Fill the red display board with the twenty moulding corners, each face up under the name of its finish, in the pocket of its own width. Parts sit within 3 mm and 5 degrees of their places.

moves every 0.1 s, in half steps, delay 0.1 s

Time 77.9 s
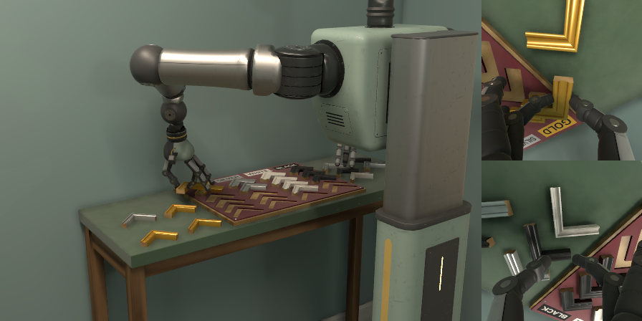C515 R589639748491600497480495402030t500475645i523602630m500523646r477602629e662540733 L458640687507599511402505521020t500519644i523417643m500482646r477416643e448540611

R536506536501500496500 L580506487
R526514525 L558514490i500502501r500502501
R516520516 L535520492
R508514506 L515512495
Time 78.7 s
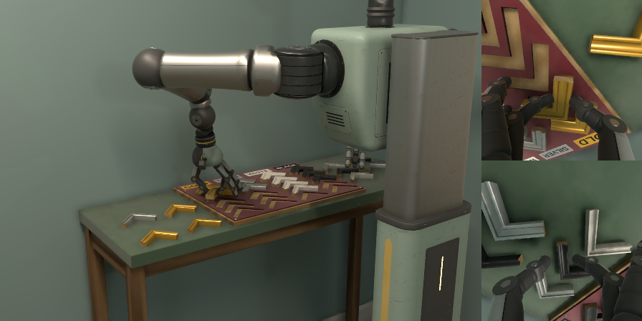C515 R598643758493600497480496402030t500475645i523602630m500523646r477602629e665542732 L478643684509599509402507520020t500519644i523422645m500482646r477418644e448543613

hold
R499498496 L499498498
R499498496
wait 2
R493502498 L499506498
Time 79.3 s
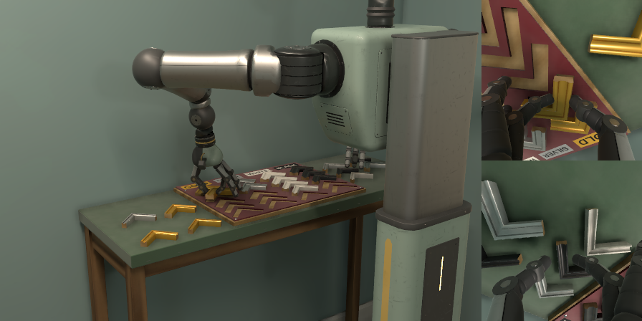C515 R598643758493600497480496402030t500475645i523602630m500523646r477602629e665542732 L477643684509599509402507520020t500519644i523422645m500482646r477418644e448542613

R487506498 L497512499
R489508498 L498510501
R495510498 L497504503503500501500
R499512498 L499502498506500504500
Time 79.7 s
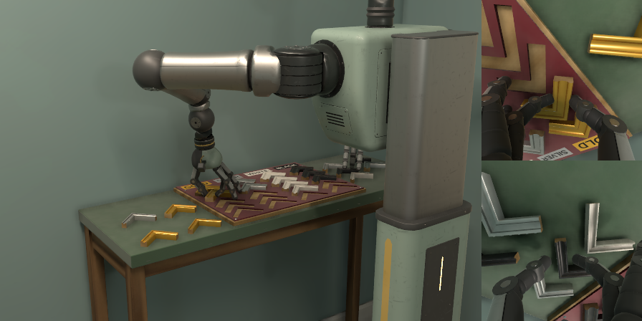C515 R596644758493600497479496402030t500475645i523602630m500523646r477602629e663542733 L477645684509599509402507520020t500519644i523422645m500482646r477418644e449543614

R501514497 L502504495508500506500
R501512497
R501508497
R502504499
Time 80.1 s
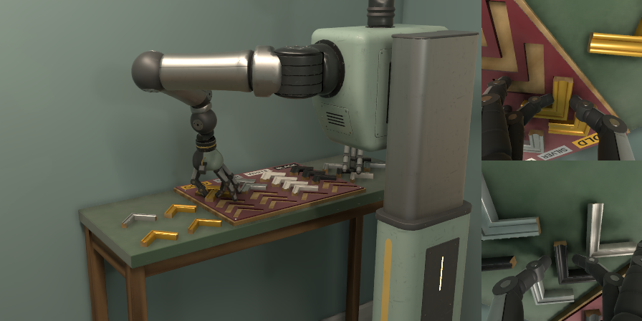C515 R596647758493600497480496402030t500475645i523602630m500523646r477602629e662544734 L477646684506599513402503521019t500519644i523423645m500482646r477418644e448544612

hold
hold
hold
R499498498501500502500t500503500m500497500 Lt500490497m500517494
Rt500505500m500496500 L501498497t500501500m500501500
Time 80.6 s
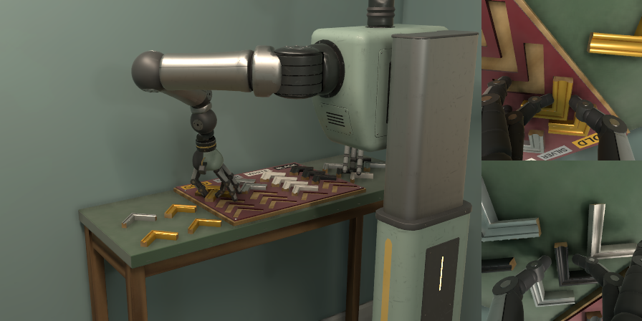C515 R596648758493600497480496402030t500475645i523602630m500523646r477602629e662544734 L477646684506599513402503521020t500519644i523423645m500482646r477418644e448544612

R499498498t500505500 Lm500499500
Rt500505500m500496500
Rt500505500m500496500 L499500498t500501500
Rt500505500m500496500 Lm500500499
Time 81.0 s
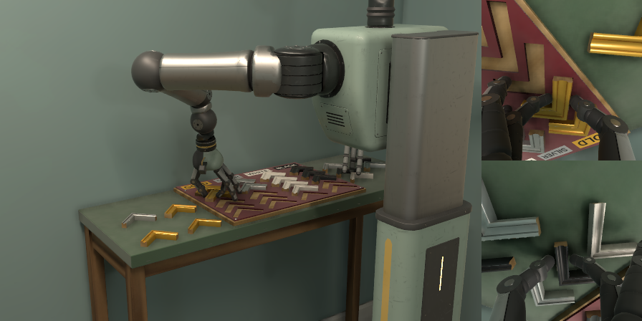C515 R596648758492600497480496402020t500481645i523602630m500518646r477602629e662544733 L477646684506599513402504521024t500520644i523423645m500479647r477418644e448544612

Rt500505500m500496500 Lt500505500i500498499m500496500r500499499
Rt500503499m500496499 Lt500507500i500487493r500489493
Rt500510495i500499501m500484493r500497503 L501496497t500508500i500483491m500496500r500486492
R501494497t500517492i500495504m500473487r500494505 L499492496t500507501i500484490m500498500r500487491
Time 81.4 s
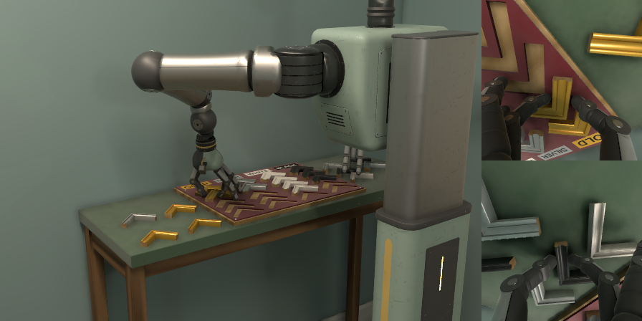C515 R596648758492600497480496402015t500484645i523601630m500516647r477602629e662544733 L477646684506599513402504521031t500524644i523415642m500476647r477413640e448544612

R501480496t500519490i500492506m500470484r500494505 L493476492t500503501i500488491r500489492
R498462494t500519491i500493505r500494505 L484464484t500500501i500493494r500492493
R495456485i500493505r500494505 L472470474498500501500t500498500i500492493
R488458472498500501500i500493504r500493505 L462486465i500493494r500498498e493484468
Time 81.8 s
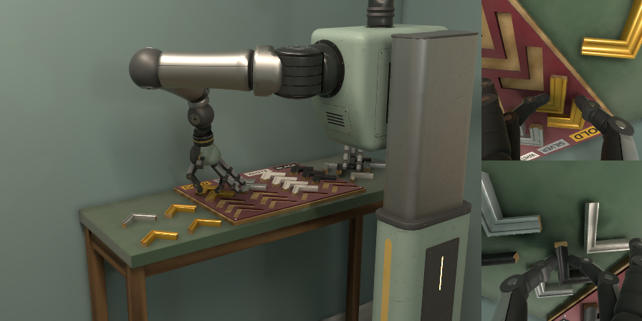C515 R595643757492600497480496402012t500485644i523594636m500515646r477596635e664543733 L474641682506599513402503521036t500528645i523403634m500475647r477400631e447542609

R480474450i500493504r500493504 L456496460498500501500i500496496r500498498
R472490433497500499500i500493504r500493504e486492507 L454498459498500501500i500497497
R468498420497500499500i500493504r500493504 L451498458496500501500
R464500417497500499500i500493504r500493504 L451498458
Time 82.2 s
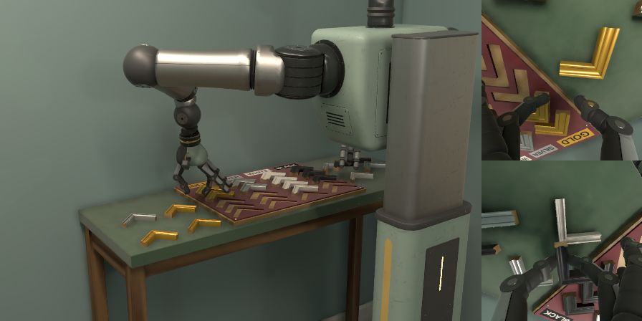C515 R591638746492600496479495402012t500485644i523585641m500515646r477587640e663541733 L465640674506599511402504521035t500527645i523398630m500475647r477402633e445540600

R465500413496500499500i500494503r500493504 L451500456496502501500r500497498
R466498415496500499500 L451500458
R468502420496500499500 L457502462498500501500r500496496
R473506431 L463506467496500501500
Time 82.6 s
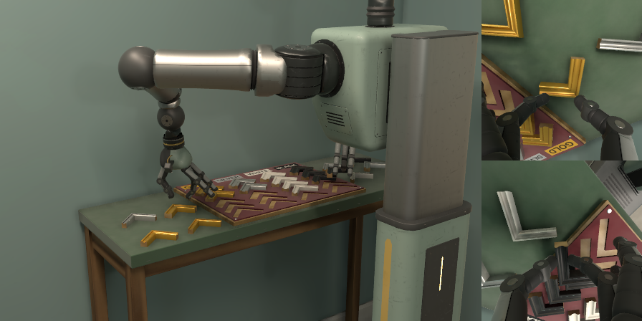C515 R583639727494600494479493402012t500485644i523579645m500515646r477580645e657541735 L454640665506599509402504521035t500527645i523397629m500475647r477400632e445539592

R481512454497500499500e464504511 L473514478
R489518470 L485520486
R495512487 L495514491
hold
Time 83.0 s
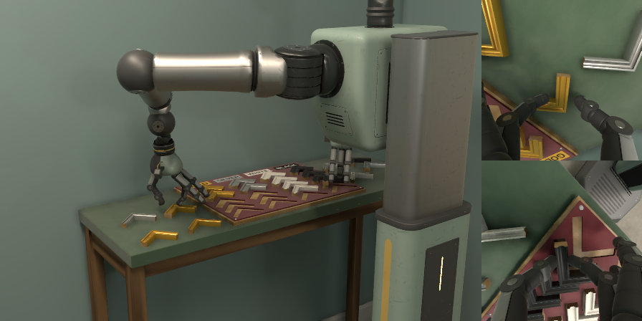C515 R579642718495600492479491403012t500485644i523578645m500515646r477579645e650543737 L449644660505600508402504522035t500527645i523397629m500475647r477398629e444541588

R502498499
hold
hold
hold
R502500499 L503498501
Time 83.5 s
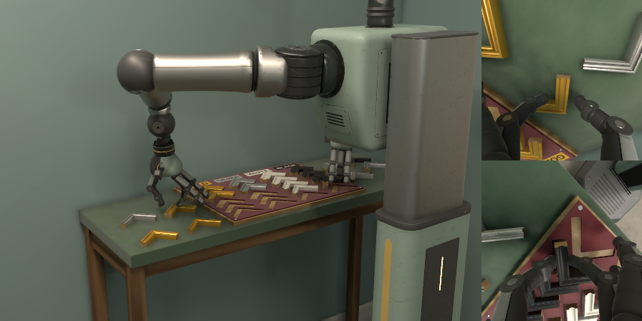C515 R579642718494600492479491403012t500485644i523578645m500515646r477579645e650543737 L449644660505600508402503521035t500527645i523397629m500475647r477398629e444541588

R504500501 L503498501
hold
hold
hold
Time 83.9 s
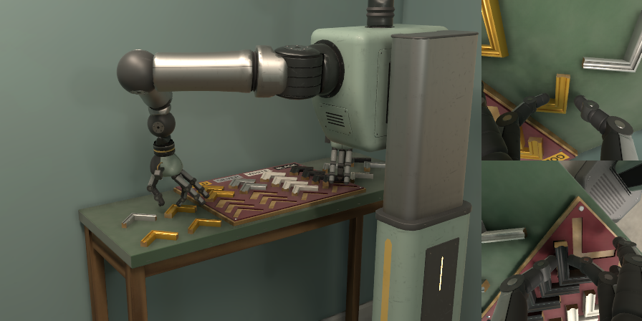C515 R580642718494600492479491403012t500485644i523578645m500515646r477579645e650543737 L449644661505600508402503521035t500527645i523397629m500475647r477398629e444541588

R500502500498500501500 L502500499
R501506502 L502504499
R501510502 L502510499
R502508499 L502512499
R500506500 L502514499
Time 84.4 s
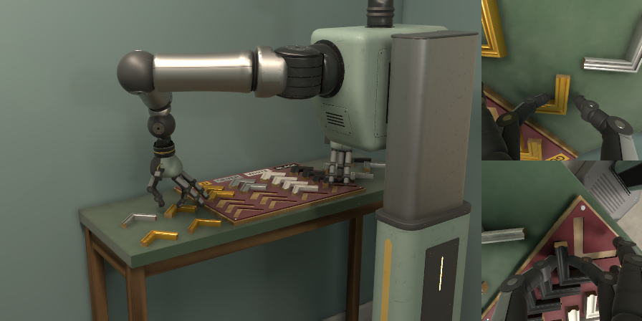C515 R579644719494599491479490403012t500485644i523578645m500515646r477579645e650544737 L449645661505600508402503521035t500527645i523397629m500475647r477398629e444542589

R500504500501500502500 L504514499
R502504499506500504500 L504512499
R505504496509500507500 L502508499
L501504497
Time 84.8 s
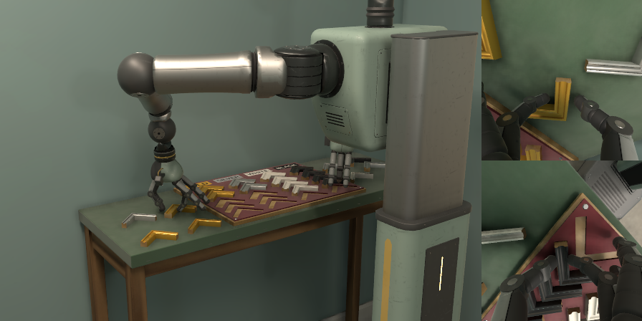C515 R579645719493599493480492402012t500485644i523578645m500515646r477579645e651545737 L449648661505600508402503521035t500527645i523397629m500475647r477398629e444543589

R503502497503500501500
hold
hold
Rt500514494m500477489 L500498500503500501500t500498500m500502500
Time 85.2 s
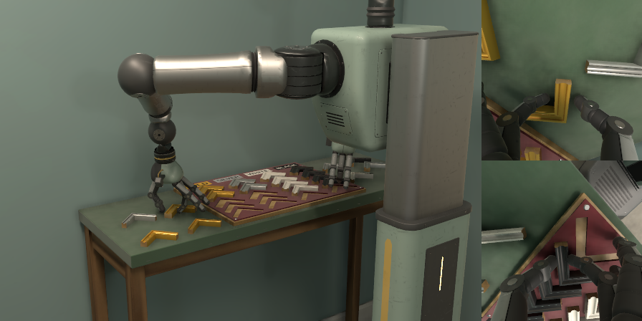C515 R579645719491599496480494402012t500486644i523578645m500515646r477579645e652545737 L449649661505600508402503521035t500527645i523397629m500475647r477398629e444543590

R502500499t500505498m500492497 Lt500495500m500505500
Rt500499500m500500501
R502500499m500501500 Lt500495500m500505500
Rt500499500 Lt500495500m500505500
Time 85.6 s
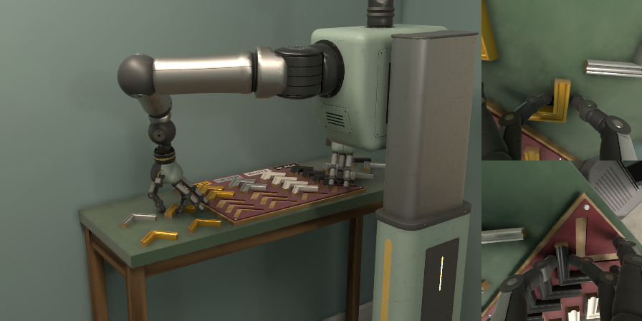C515 R579645719491599496480494402014t500485644i523578645m500517646r477579645e652545737 L449649661505599509402503521028t500524645i523397629m500478647r477398629e444543589

Rt500498500 Lt500495500m500505500
Rt500496500m500501499 Lt500495500m500505500
Rt500491501i500508496m500505500r500508496 Lt500499500m500501500
R502496499t500490501i500514492m500506500r500514492 Lt500493497i500503502m500513495r500502502
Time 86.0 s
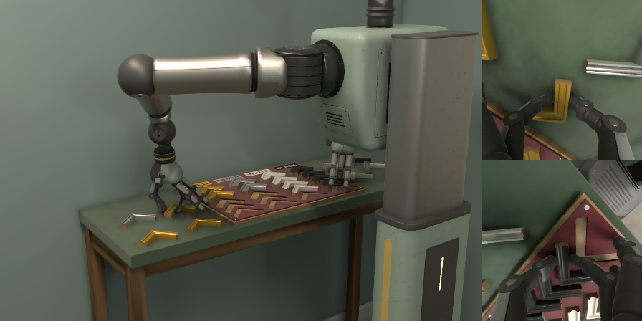C515 R579645719491599496480494402017t500484644i523578645m500518646r477579645e652545737 L449649661505599509402503521019t500519645i523397629m500482647r477398629e444543589

R502492499t500489501i500514492m500504500r500513492 L502496499t500485494i500506505m500524489r500505504
R501478497t500494501i500513491r500511493 L502480499t500480491i500506505m500531484r500506505
R502464499t500499500i500511492r500509493 L504464499i500506505r500506505
R510470509i500508493r500509493 L511456500t500479491i500506505r500506505
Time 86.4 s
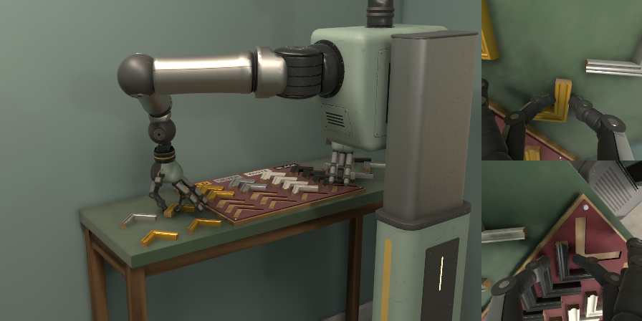C515 R579643719491599496480494402032t500474645i523593636m500523646r477593637e653544737 L449648661505599509402503521016t500518645i523402633m500484646r477402632e444543588

R521484524t500502500i500505496e510494499 L518458504i500507505r500507505e501480502
R538496546e540492488 L531474508499500498500t500480491i500507504m500530484r500507504e500484513
R550498565501500502500e554494479 L542490511i500507504r500507504
R558498575r500501499e560496477 L549498512497500499500i500507504r500507504
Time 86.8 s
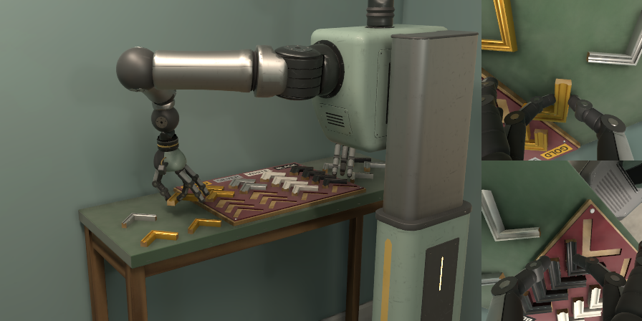C515 R584639724491600496480494402031t500475645i523602629m500523646r477602630e658542735 L452640662505599509402503521016t500518644i523410639m500484646r477410638e444539588

R564500579 L553498513497500497500i500507504r500507504
R565500583502500499500 L554498515i500507504r500507504
R563498582 L552498516499500498500i500506503r500507503
R563498582 L553500513499500498500
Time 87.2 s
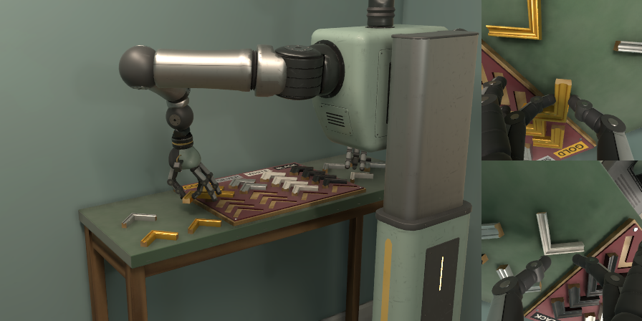C515 R596639742490599496480494402030t500475645i523602630m500523646r477602629e671541729 L463640665506600507402505521016t500518644i523418643m500484646r477418643e445539593

R562498580502500499500 L553500513499500498500
R565498581 L553498513499500496500
R561498578e506494498 L551498514
R557502571502500499500e496494501 L546502511499500498500
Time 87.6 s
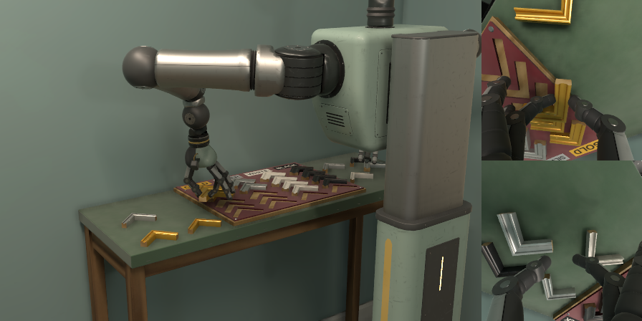C515 R610639760490599497480495402030t500475645i523602630m500523646r477603629e676542726 L475640668508599506402507521016t500518644i523422645m500484646r477423645e445540600

R548504564 L542506511499500498500
R534514543 L530514506
R521520524 L518518502
R510514509 L508512499
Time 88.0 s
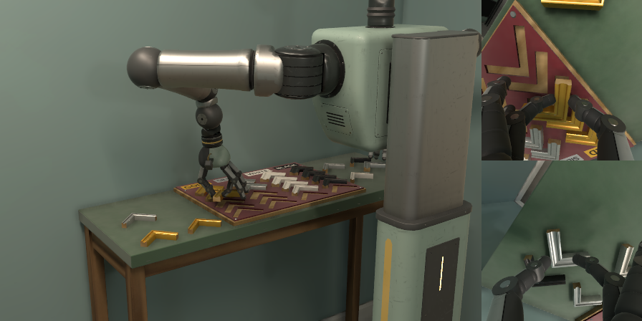C515 R620641774489599497480495402030t500475645i523602630m500523646r477603629e676541727 L484641671509599506403508521016t500518644i523422645m500484646r477423645e447542606

hold
hold
R499496498502500499500
hold
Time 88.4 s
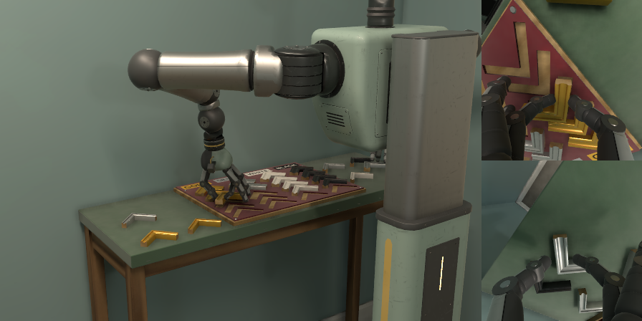C515 R621643775490599498480495402030t500475645i523602630m500523646r477603629e675542727 L485643671509599506403508521016t500518644i523422645m500484646r477423645e447543607

R499498498
hold
R499498496 L499500496
R498498494 L497500497
hold
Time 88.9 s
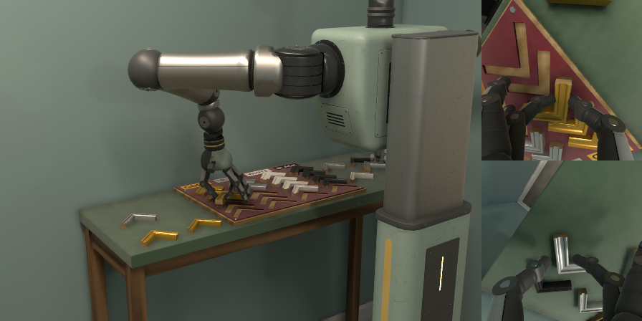C515 R621643775490599498480496402030t500475645i523602630m500523646r477603629e675542727 L485643671509599506403508521016t500518644i523422645m500484646r477423645e447543607

hold
hold
R502504499 L501506497
R502512499501502502500 L501512497503500501500
R502516499 L500510500
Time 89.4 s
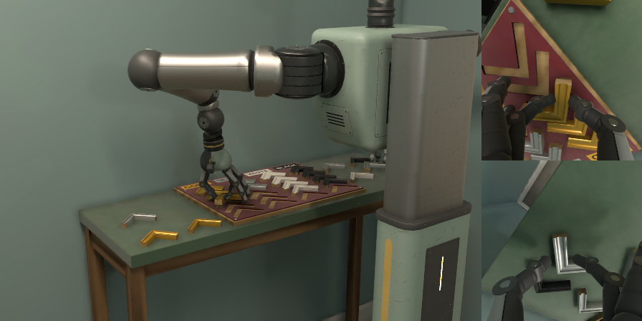C515 R621643775490599498480496402030t500475645i523602630m500523646r477603629e675542727 L484644671509599506403508521016t500518644i523422645m500484646r477423645e447543607

R501516497 L498504501
R501514497 L499504498505500502500
R501510497 L501504496508500506500e499496496
L501502496
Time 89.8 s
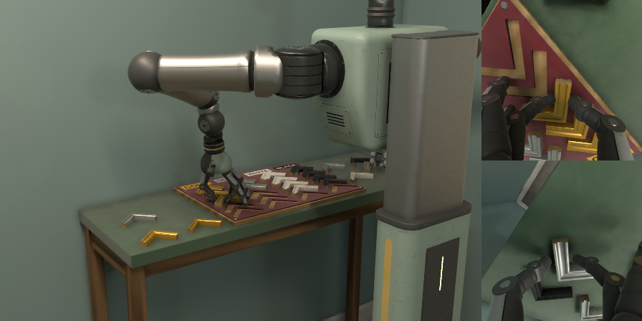C515 R622647775489599498479496402030t500475645i523602630m500523646r477603629e675544727 L484646671508599508403506521016t500518644i523422645m500484646r477423645e447544607

L501502497503500501500
hold
hold
Rt500501500m500499500 L499500498t500485494m500524489
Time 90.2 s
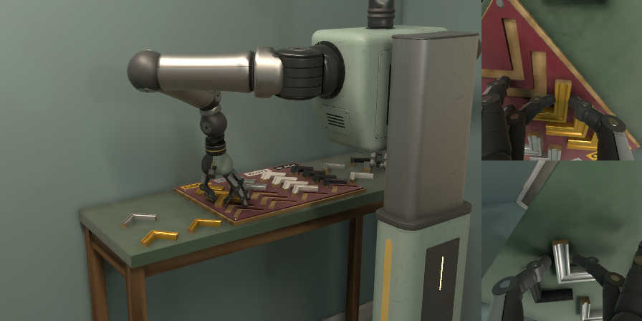C515 R622648775489599498479496402030t500475645i523602630m500523646r477603629e675544727 L484646671506599511402503521015t500517644i523422645m500484646r477423645e446543606

R497500499501500502500t500504500m500496500 Lt500495498m500509497
Rt500504500 Lt500501500m500500501
Rt500504500m500496500 Lm500500499
Rt500504500m500496500 Lt500501500m500500499
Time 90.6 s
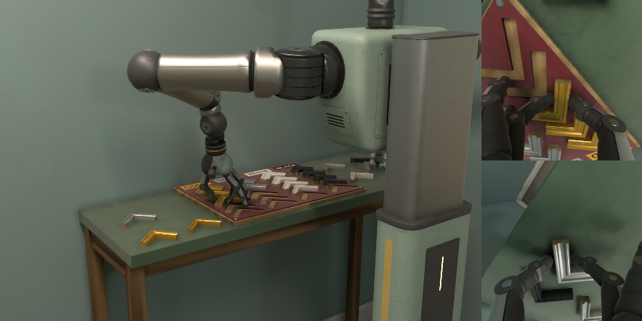C515 R621648775488599498479496402024t500478645i523602630m500520646r477603629e675544727 L484646671506599511402504521019t500519644i523422645m500482647r477423645e446543606

Rt500504500m500496500 Lt500501500m500500499
Rt500504500m500496500 Lt500504500i500498499m500498500r500498499
Rt500506498i500499501m500490497r500498502 Lt500507501i500491495m500496500r500490495
Rt500513494i500496503m500479490r500495504 L501496496t500508501i500485491m500495500r500484491
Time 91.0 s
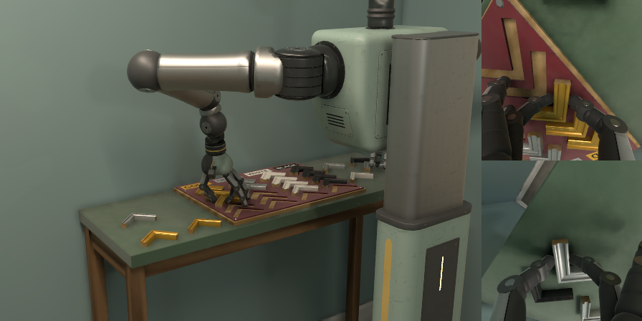C515 R621648775488599499479496402019t500481645i523602630m500518647r477603629e675544727 L484646671506599511402504521022t500520644i523421645m500480647r477422644e446543606

R501494497t500520490i500493506m500470484r500494505 L499490496t500508501i500484490m500497500r500486492
R501478497t500519491i500494505r500494505 L494476489t500504500i500486490m500499500r500489493
R497462497t500519491i500494505r500494505 L486464479t500499500i500490493r500492494
R487454488t500519492i500493505r500494505e503480501 L477472466500500500500t500498500r500493494
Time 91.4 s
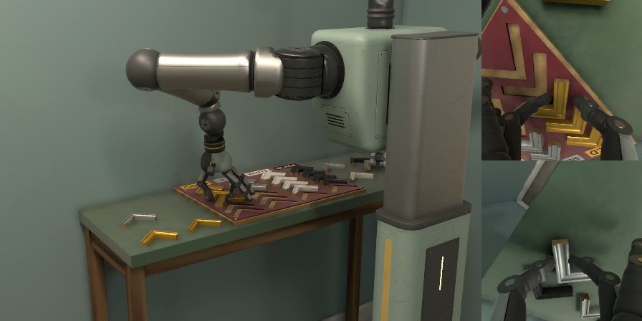C515 R621645776488599499479496402016t500483644i523596635m500516646r477596635e676544727 L483643670506599511402504522032t500527645i523403633m500477647r477405635e446542604

R474458475m500471485r500493505 L469488456i500497497r500494495
R453474462 L463496449498502501500r500497498
R435492449498500501500i500496502 L460498446i500499499
R426498439i500496503r500498501 L459500444i500498498r500499499
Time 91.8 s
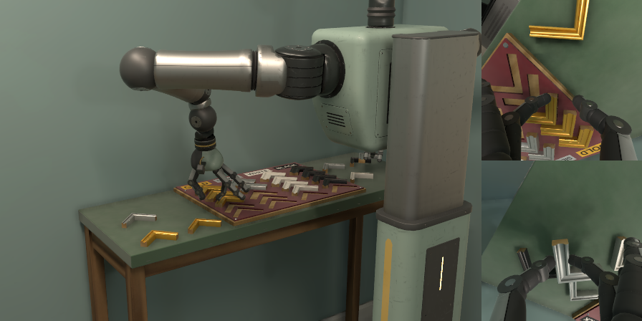C515 R614639769488599499479496402016t500483644i523590639m500516646r477589640e676541726 L476640661506599510403503522030t500525645i523401632m500477647r477399630e445540593

R420498435i500495503r500498501 L458500443498500501500
R417498432498500501500 L460498442496502501500i500496496
R418500431i500500499r500497502 L461498444i500497498
R417498434498500501500i500499500r500496502 L460500446
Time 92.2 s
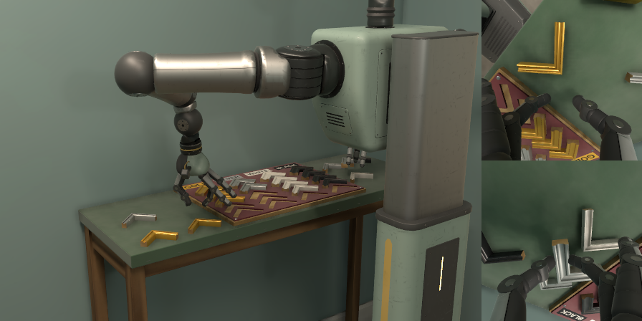C515 R596639755488599497479495402016t500483644i523584643m500516646r477587641e670542730 L468640649506600508403504523030t500525645i523401632m500477647r477398629e445541579

R417498434i500498501r500497501 L459500444498502501500i500497497
R417498434498500501500i500495502 L461498444
R419500433r500497501 L462498446
R419498433498500501500i500497501r500495502 L461498444498500501500
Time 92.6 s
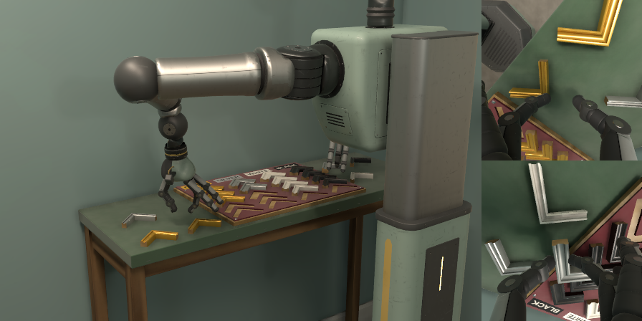C515 R578639741489599496479494402016t500483644i523581644m500516646r477583643e657543735 L459640637506600507403504524030t500525645i523398630m500477647r477398629e447542565

R422498434i500498501r500495502 L461498444496502501500
R419500433498498501500e408486516 L460498446
R419500433e402484511 L462498446
R420496435498500501500 L461498444498502501500
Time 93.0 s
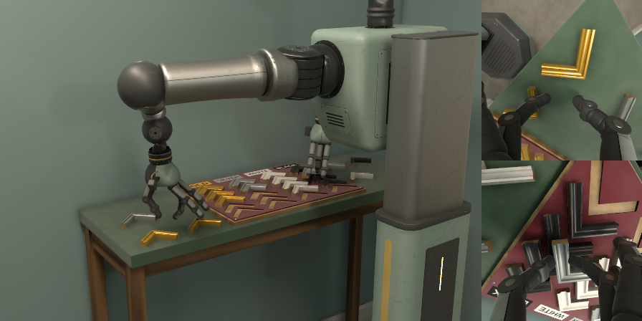C515 R561639727489599495480493402016t500483644i523578645m500516646r477578645e639543739 L450640625505600506403504525030t500525645i523398629m500477647r477398629e451543554

R421498432 L464498445
R420498435498500501500 L467502450
R419500433498500501500 L472506457499500503500
R419500433498500501500e402506480 L479514469
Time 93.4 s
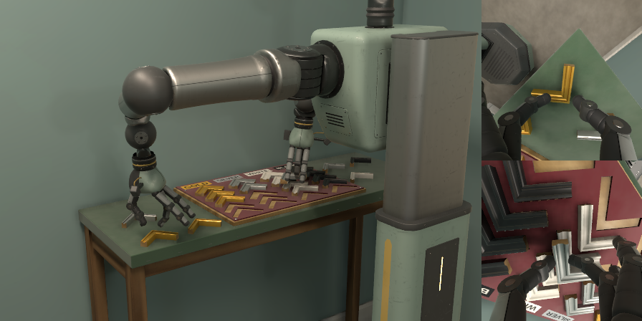C515 R543639713490599494480492402016t500483644i523578645m500516646r477578645e619544739 L441640614506600505404504526030t500525645i523398629m500477647r477398629e456544544

R424500436498500501500e404504475 L487520481
R428500441 L495514491498500501500
R440506449
R458512464
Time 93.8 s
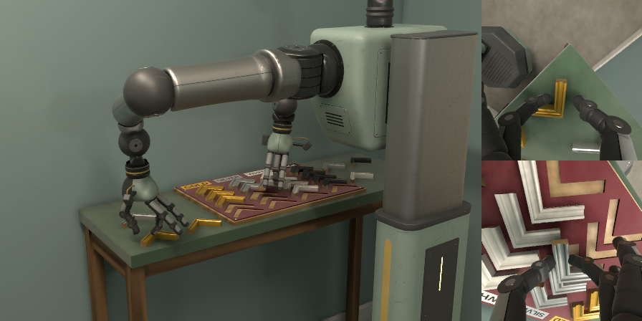C515 R526639699490599493479491403016t500483644i523578645m500516646r477578645e598545734 L438644610505600504404504526030t500525645i523398629m500477647r477398629e457545543

R477518478
R492512490
hold
hold
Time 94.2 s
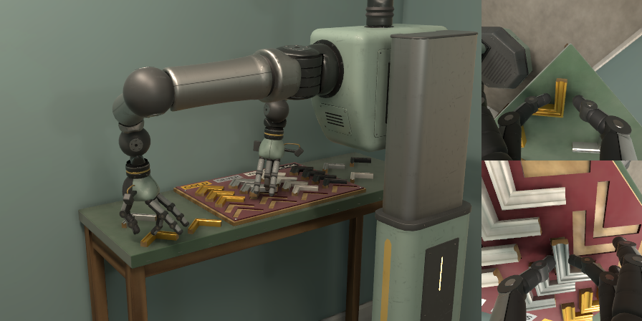C515 R521642695490599493479491403016t500483644i523578645m500516646r477578645e591548730 L439644610505600504404504526030t500525645i523398629m500477647r477398629e457544543

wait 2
L504498499
R504498501 L506498500
hold
R504498501 L504496501
hold
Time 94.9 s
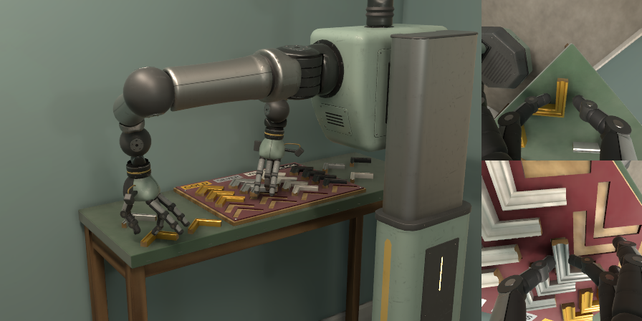C515 R521642695490599493479491403016t500483644i523578645m500516646r477578645e591548731 L439644610505600504403504526030t500525645i523398629m500477647r477398629e457545543

hold
R503502501499500498500 L503500503
R501506502501500497500 L504504505502502499500
R502508499 L503510503
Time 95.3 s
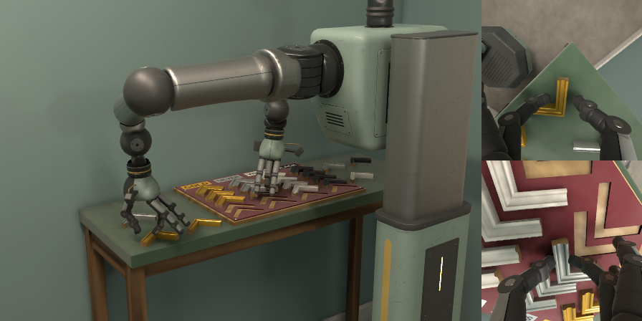C515 R521643695491599493479491403016t500483644i523578645m500516646r477578645e591548731 L439644611505600504404504526030t500525645i523398629m500477647r477398629e456544543

R502508499 L502512499
R503504501 L502512499
R501502504501500502500 L504514499
R503502501506500504500 L502512499
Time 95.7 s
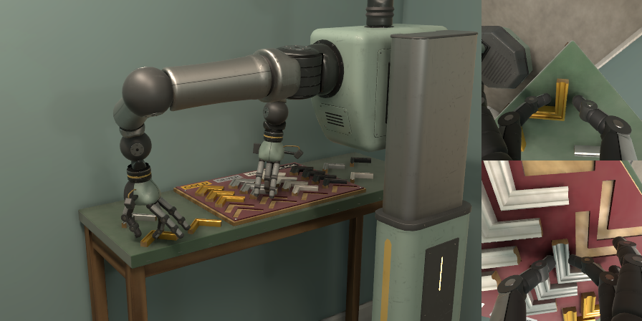C515 R521644695491599494480492402016t500483644i523578645m500516646r477578645e590549730 L439647611505600505404504527030t500525645i523398629m500477647r477398629e456545544

R503504497508500506500 L502508499
R503502497
hold
hold
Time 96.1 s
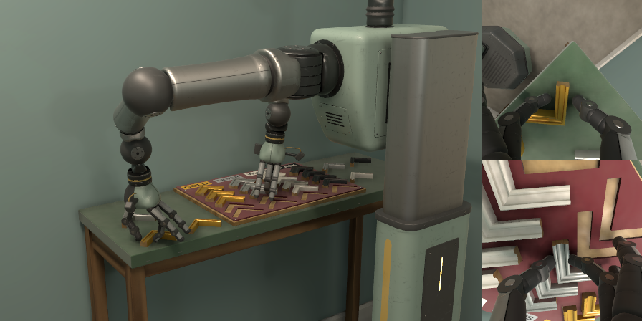C515 R521645696488599498480495402016t500483644i523578645m500516646r477578645e590549730 L439649611505600505404504527030t500525645i523398629m500477647r477398629e456545545

Rt500510497m500484494 Lt500497500m500504500
Rt500499500m500499500 L502498499502500499500t500495500m500505500
R504500499m500501500 Lm500505500
Rt500499500 Lt500495500m500505500
Rt500499500m500500499 Lt500495500m500505500
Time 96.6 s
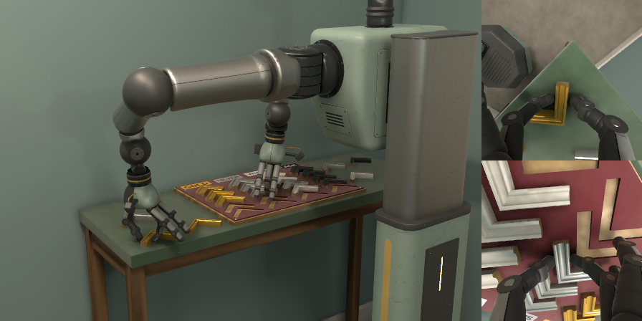C515 R521645695488599498480495402020t500482644i523578645m500519646r477578645e590549730 L439649611506600506404504527021t500521645i523398629m500482647r477398629e456545544

Rt500498500 Lt500495500m500505500
Rt500495500m500502499 Lt500495500m500505500
Rt500495500 Lt500497499m500507498r500500501
R502496499t500495501m500502500 Lt500489495i500505504m500518491r500502502
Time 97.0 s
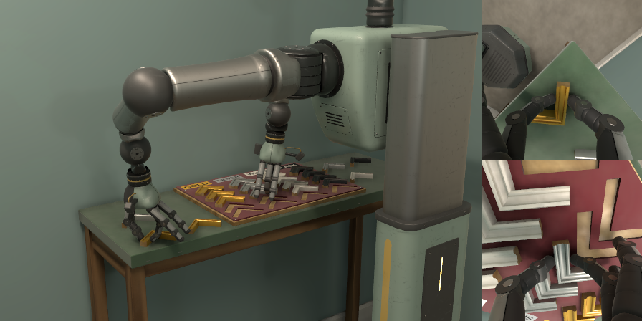C515 R521645695488599497480495402022t500480643i523578645m500520646r477578645e590549730 L439649611506600506404504527015t500517645i523398629m500485647r477398629e456545544

R503490503t500495501 L503496501t500482491i500506505m500529484r500506505
R514476514t500497501i500504498r500504498 L503480501t500480490i500506505m500530483r500506505
R528464530t500499501i500513493m500501501r500514492 L504462501t500480491i500506505m500530484r500506505
R545470548i500514492r500517491 L513454508i500506505r500506505
